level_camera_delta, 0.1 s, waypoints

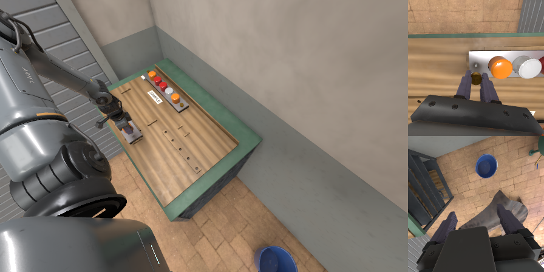R 358 564 -228, 0 100 0, 57 0 -82, 94. L -409 720 438, 0 100 0, -49 0 87, 23. Base. Head 55 61. Camera 831, 0 87 48, 100 0 0

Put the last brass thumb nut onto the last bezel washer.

R500500500 L521507472500478500494 B500500500 E497500
